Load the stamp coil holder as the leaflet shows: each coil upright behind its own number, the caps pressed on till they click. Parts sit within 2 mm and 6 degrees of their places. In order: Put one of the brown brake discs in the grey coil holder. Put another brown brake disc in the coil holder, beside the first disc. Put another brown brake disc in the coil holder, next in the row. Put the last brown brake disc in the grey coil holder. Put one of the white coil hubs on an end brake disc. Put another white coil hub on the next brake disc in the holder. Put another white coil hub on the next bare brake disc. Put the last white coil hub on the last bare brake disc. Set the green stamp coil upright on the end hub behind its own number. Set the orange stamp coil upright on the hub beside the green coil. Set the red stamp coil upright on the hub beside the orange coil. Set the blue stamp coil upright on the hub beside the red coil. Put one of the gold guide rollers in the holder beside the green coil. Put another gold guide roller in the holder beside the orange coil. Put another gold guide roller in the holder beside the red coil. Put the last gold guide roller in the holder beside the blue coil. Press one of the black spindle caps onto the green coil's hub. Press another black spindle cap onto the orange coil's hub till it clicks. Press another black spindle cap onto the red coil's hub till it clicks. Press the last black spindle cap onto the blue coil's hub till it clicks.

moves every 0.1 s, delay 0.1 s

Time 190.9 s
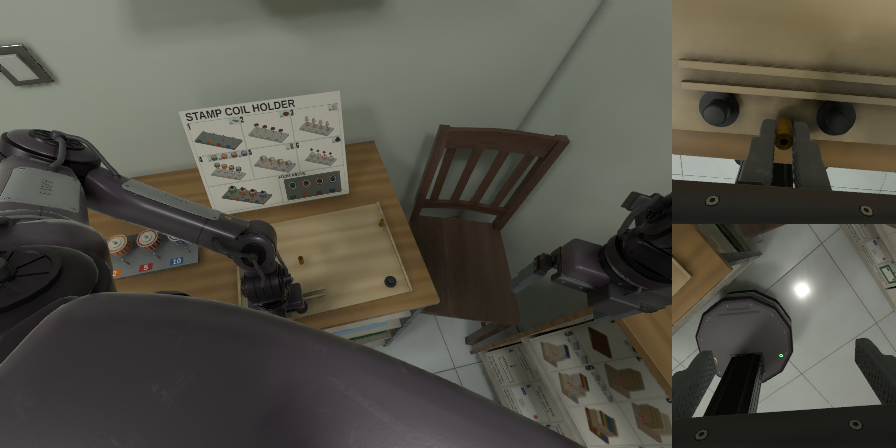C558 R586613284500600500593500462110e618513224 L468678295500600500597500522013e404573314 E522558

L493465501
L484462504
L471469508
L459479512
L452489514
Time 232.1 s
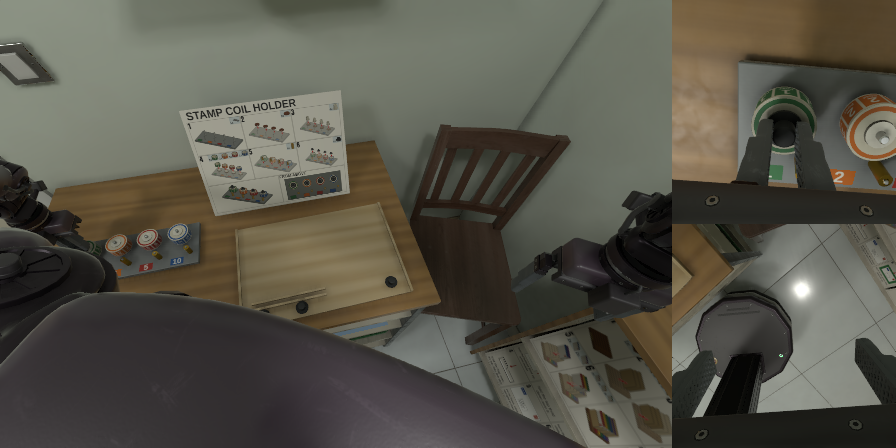C558 R586613284500600500593500463110e619513224 L332670336500600500597500522017e384559293 E522558

hold
hold
L501497498
L501498498500500500512
hold
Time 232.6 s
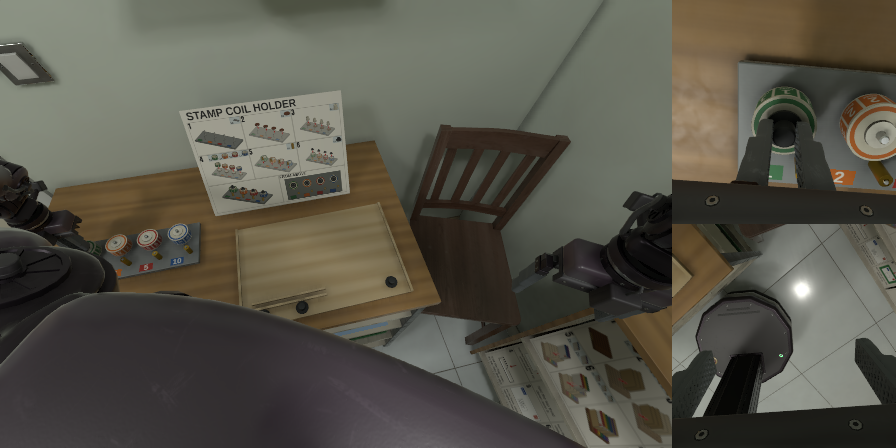C558 R587613284500600500593500463110e619513223 L332670336500600500597500522017e384558292 E522558

hold
hold
hold
L501499499
hold
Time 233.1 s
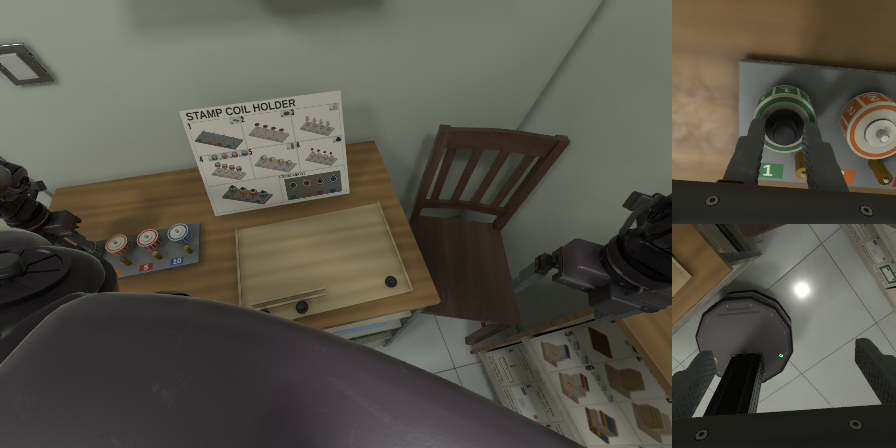C558 R586613284500600500593500462110e619513224 L332670336500600500597500523029e384559293 E522558

hold
hold
hold
L501488499
L504477499
L515476497
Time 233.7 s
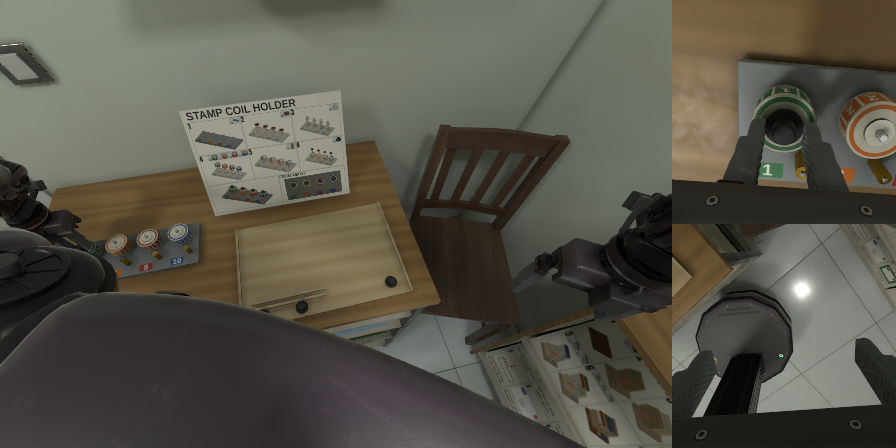C558 R586613284500600500593500462110e619513224 L332668336500600500597500522029e384558292 E522558

L528481495
L540487494e488488471
L548493494e491494471
L552497495
L553498494
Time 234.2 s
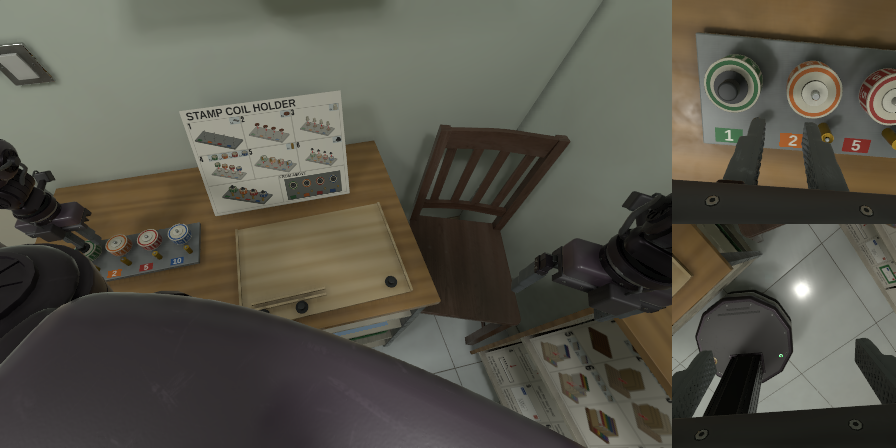C558 R586613284500600500593500462110e619513224 L349660335500600500597500522029e377550278 E522558

L553499494
L552500494
L552499494
L552499493
L553499494e500504503
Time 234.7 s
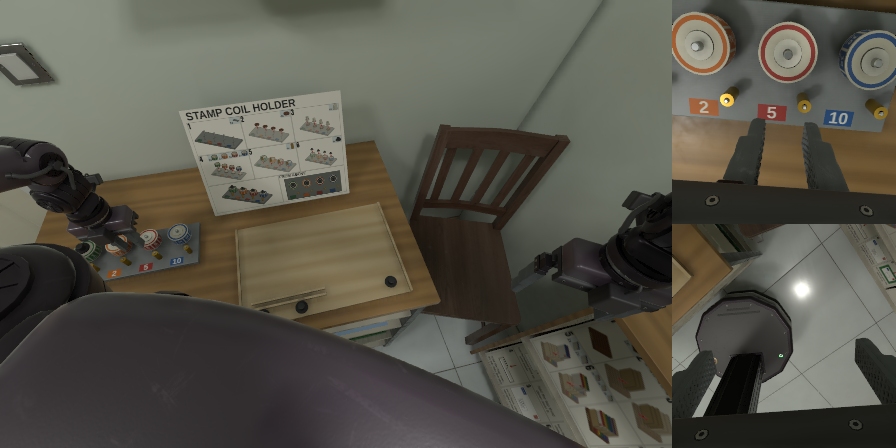C558 R586613285500600500593500462110e619513224 L377659332499600500597501522029e376548270 E522558

L553499494e501506506
L553499495
L552500494
L552499494
L552499493
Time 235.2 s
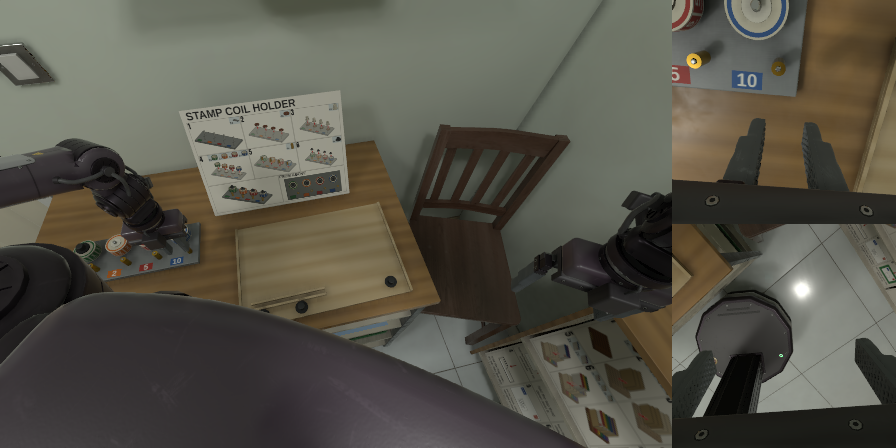C558 R586613285500600500593500462110e618513224 L406659330500600500597500522029e376550275 E522558

L552499493
L552499494
L552499494
L552500494
L552500494
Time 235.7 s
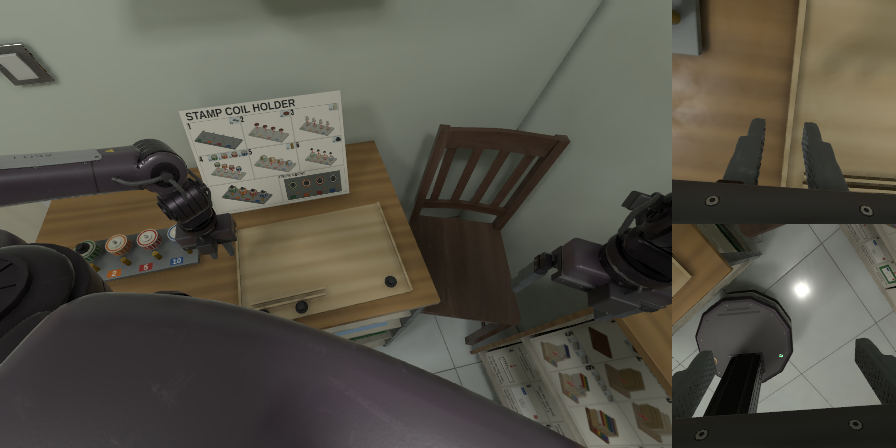C558 R586613285500600500593500462110e618513224 L434659327500600500597500522029e382553290 E522558

L552499494e528506543
L552499494e532507542
L551499495e537509540
L552500493e541510538
L552498495e545509535
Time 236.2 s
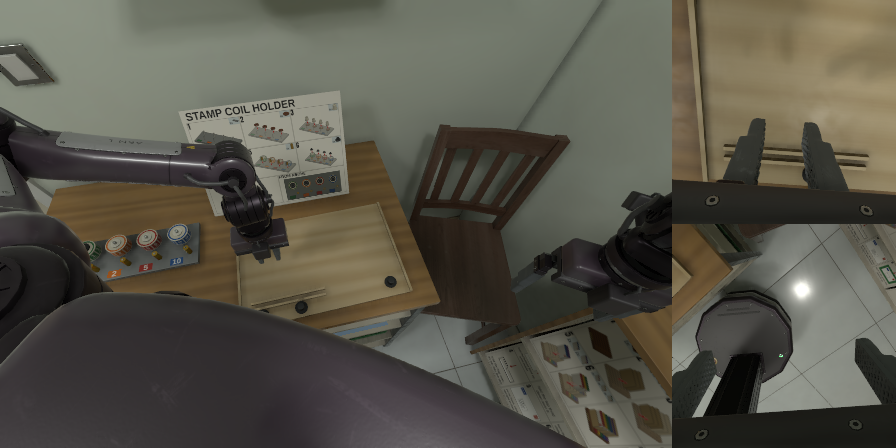C558 R586613284500600500593500462110e618513224 L463660324500600500597500522029e397558312 E522558

L552499494e548509531
L552499494e548510526
L551499494e551507522
L551500494
L552499494e555503514
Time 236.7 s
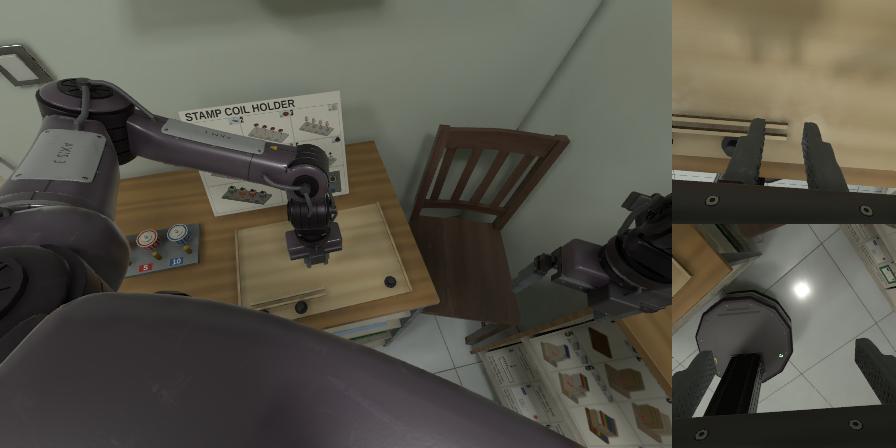C558 R586613284500600500593500462110e618513224 L491660321500600499597500523029e423563328 E522558

L551499494e554496511
L551499495e553497506
L551500494e553504500
L549505494e549507496
L544511495
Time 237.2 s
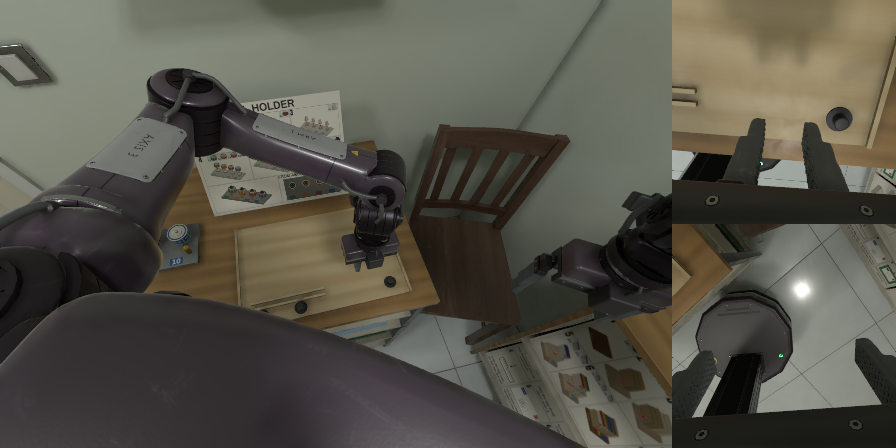C558 R586613284500600500593500462110e618513224 L520660318500600499597501523029e453564332 E522558

L532519496
L519524497
L508522499
L500515500
L498507500
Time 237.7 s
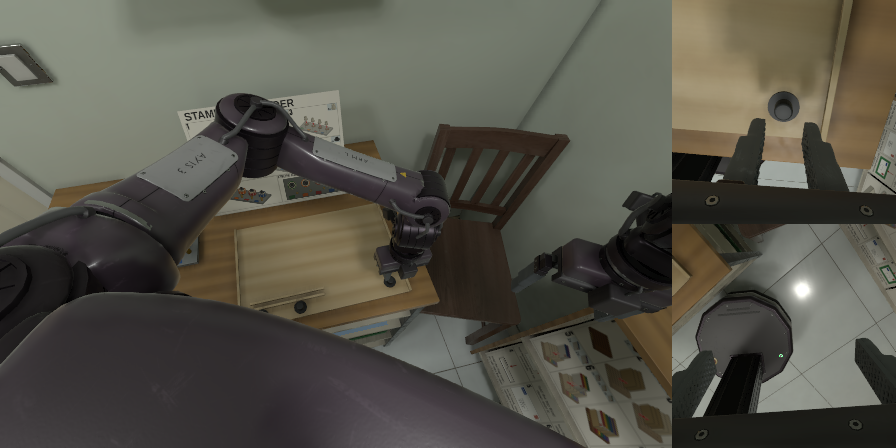C558 R585613284500600500593500462110e617513224 L535670317499600499597501522029e469570328 E522558

hold
hold
hold
hold
hold
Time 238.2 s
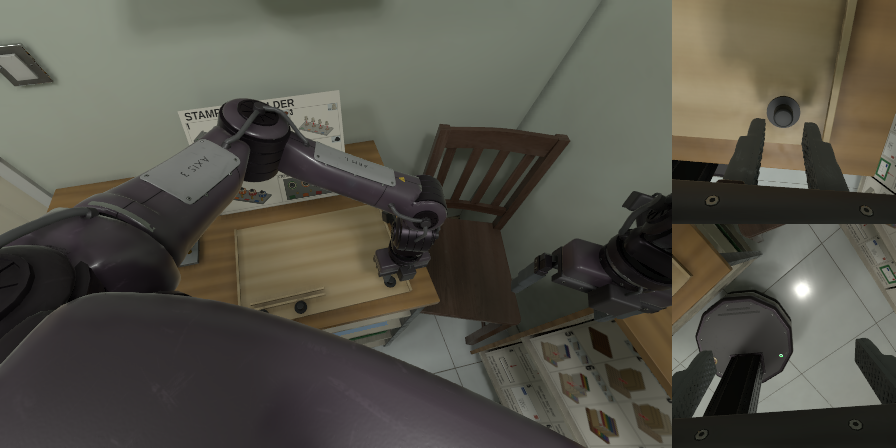C558 R586613284500600500593500462110e617513224 L535672317500600500597500522029e469571328 E522558

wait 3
L498500500
hold
hold
L498499499
hold
L499500499
L499508499
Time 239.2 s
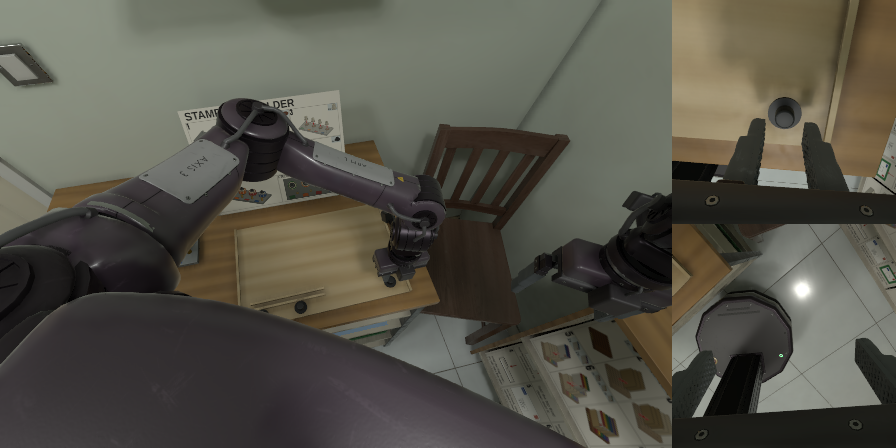C558 R586613284500600500593500462110e617513224 L535672317500600500597500522029e469571328 E522558

L499516499
L499518499
L498516499
L499509500
hold
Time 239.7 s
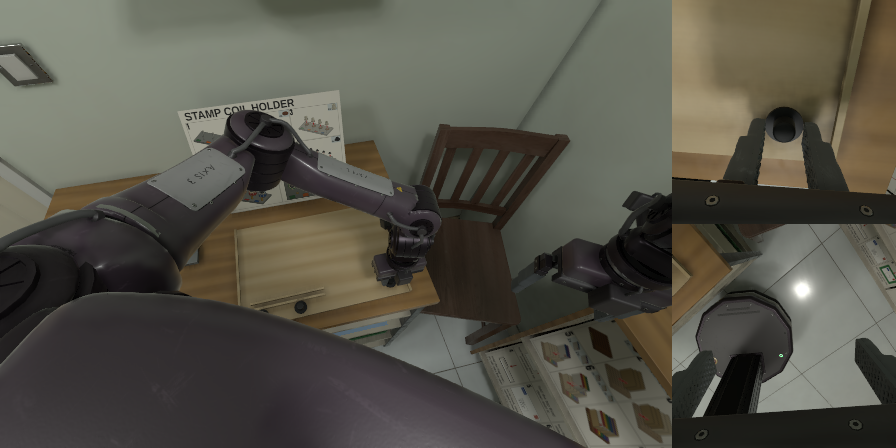C558 R586613284500600500593500462110e617513224 L535679317500600500597500522029e470575326 E522558

hold
L498499499500500500471
hold
hold
hold
hold
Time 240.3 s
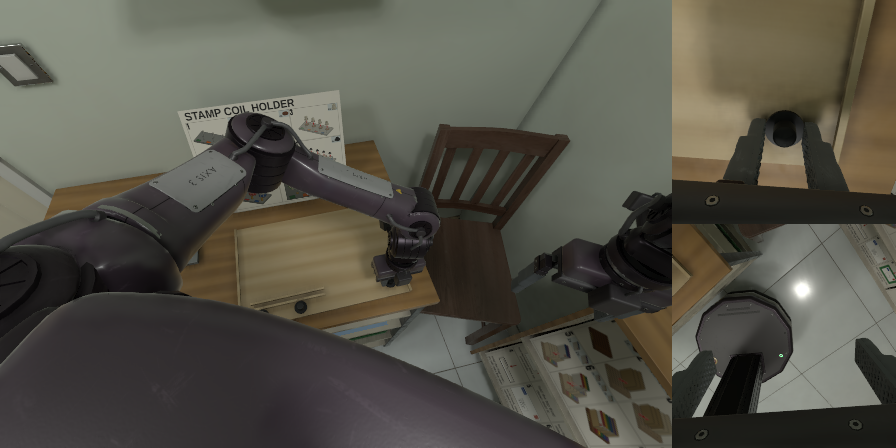C558 R586613284500600500593500462110e617513224 L535680317500600499597500522022e470576326 E522558

hold
hold
hold
L499487499
L497473499
L491462501
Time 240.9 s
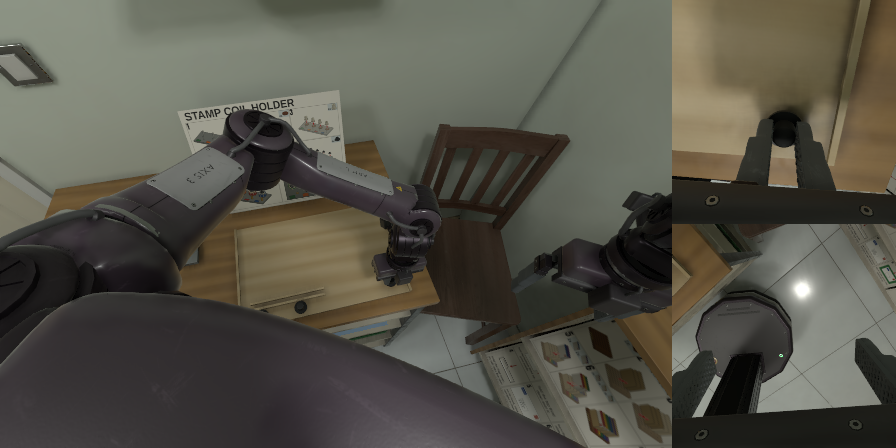C558 R586613284500600500593500462110e617513224 L535676317500600500597500522017e470575326 E522558

L482458502e480476511
L469464503e470478511
L458475504500500500500e460484509
L451487506e452489506
L446495507
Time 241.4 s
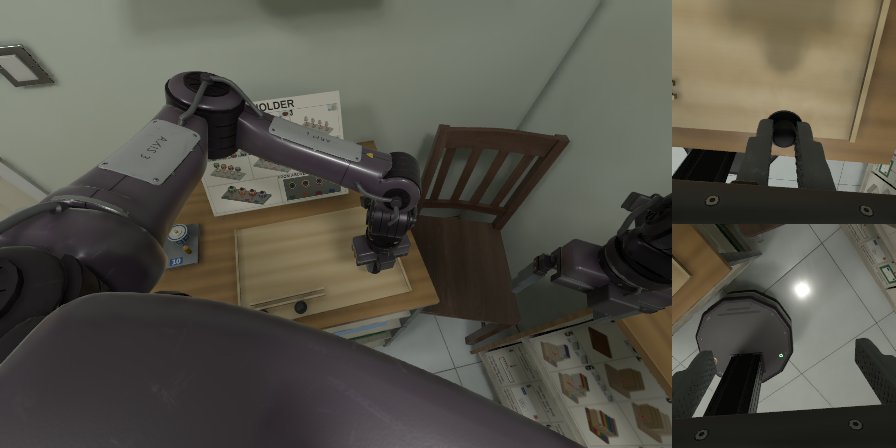C558 R585613284500600500593500462110e617513224 L520659319500600500597500523017e455564332 E522558

L445499506
L446500505
L446500506
L446499506
L446499506
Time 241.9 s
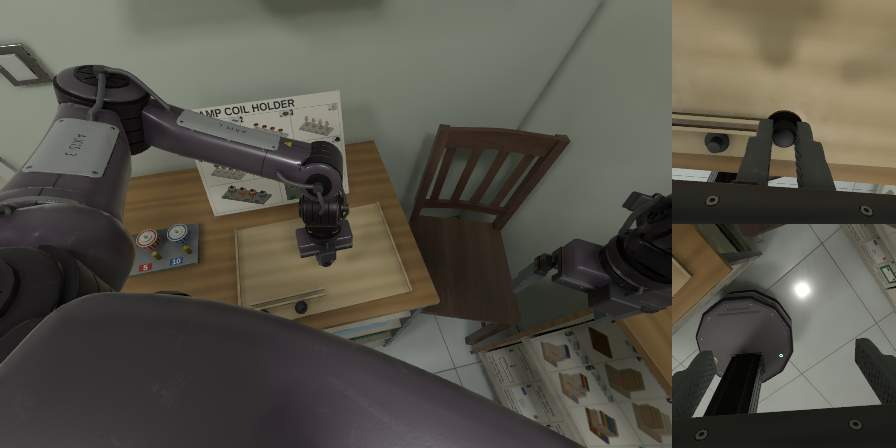C558 R586613284500600500593500462110e618513224 L491658323500600500597500522017e426561329 E522558

L446500506e453490476
L446500506
L446500506
L446500506
L447499506
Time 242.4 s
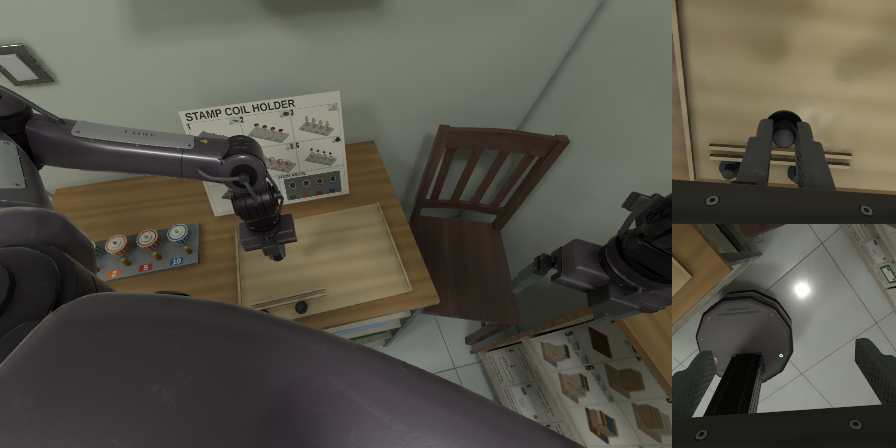C558 R586613284500600500593500462110e618513224 L461659326500600500597500522017e399556314 E522558

L446499506
L446499506
L447500506
L447500506
L447499506
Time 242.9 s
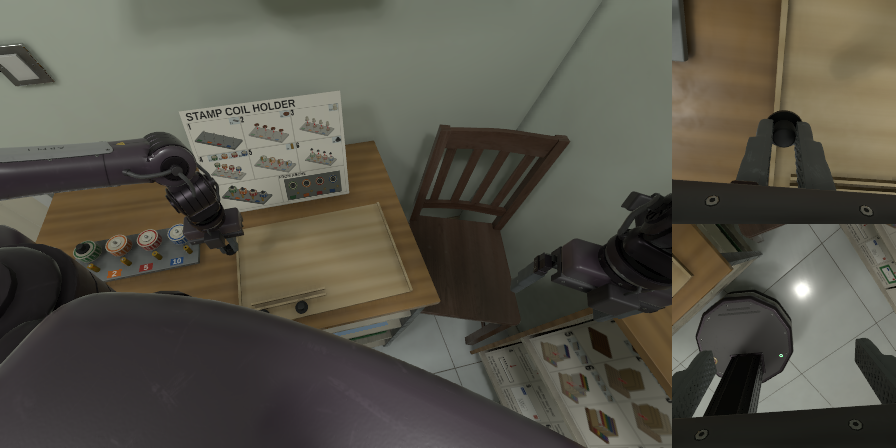C558 R586613284500600500593500462110e618513224 L432659330500600500597500522017e382554292 E522558

L447499506
L447499506e493499476
L447499506e495501480
L447499506e496500486
Re501500502 L447499506e498500490
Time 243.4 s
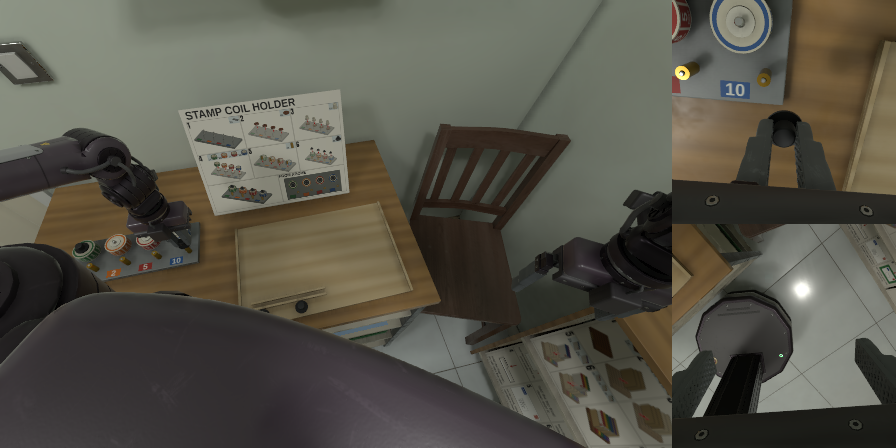C558 R586612285500600500593500462110e618513224 L402658334500600500597500522017e377551276 E522558

L447500505
L448499506
L447499506
L448499506
L448501505
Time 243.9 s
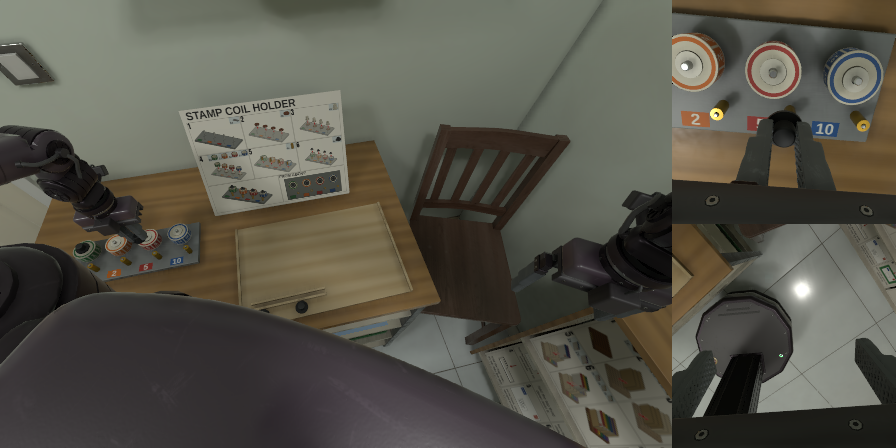C558 R586613285500600500593500463110e619513224 L373658338501600500597500522017e376551274 E522558

L451504505
L460510505
L471515503
L485516501
L496513499
